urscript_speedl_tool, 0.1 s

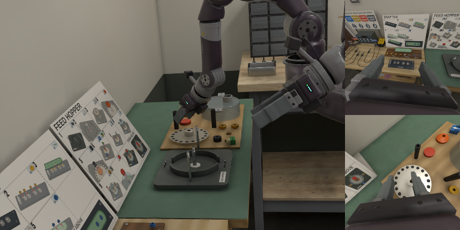R -17 577 1605, -48 73 48, 71 0 70, 46. L 142 340 906, -87 50 -1, 12 23 97, 94. Base. Camera 678, -3 33 94, 100 10 0

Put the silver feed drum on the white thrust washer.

speedl(in_tool([-0.015, 0.064, 0.055, 0.00, 0.00, 0.00]), a=5) # right
rq_move(130) # right
speedl(in_tool([0.002, 0.004, -0.002, 0.00, 0.00, 0.00]), a=5) # left
rq_move(0) # left
set_base([0.000, 0.000, 0.00])
